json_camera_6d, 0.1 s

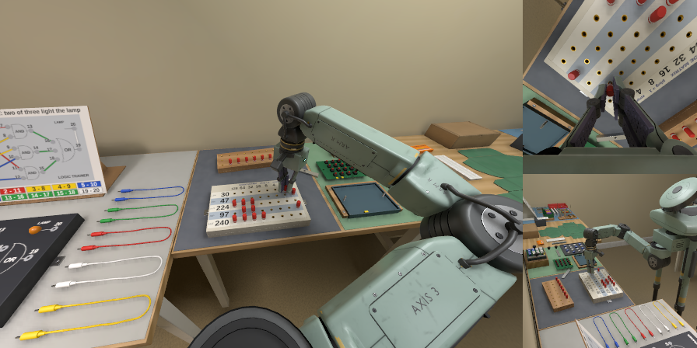R 81 40 563, 0 77 64, -79 -39 47, 10. Base. Head -8 40. Camera 461, 0 -77 -64
{"arm": {"position": [0.081, 0.040, 0.563], "rotation": [-0.609, 0.505, -0.612, -0.793, -0.390, 0.468], "gripper": 0.010}, "base": [0.000, 0.000, 0.000], "head": [-0.142, 0.694]}

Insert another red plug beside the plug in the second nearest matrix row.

{"arm": {"position": [0.081, 0.051, 0.572], "rotation": [-0.610, 0.504, -0.612, -0.793, -0.390, 0.469], "gripper": 0.000}, "base": [0.000, 0.000, 0.000], "head": [-0.142, 0.694]}
